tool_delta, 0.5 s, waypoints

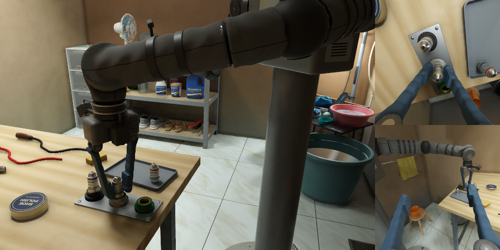R -84 123 1039, 31 7 -95, -95 -2 -32, 124. L -147 340 531, 0 100 0, 75 0 66, 23. Camera 380, 0 35 94, 100 0 0

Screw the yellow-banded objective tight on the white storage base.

R500500500 L500501499500500651497
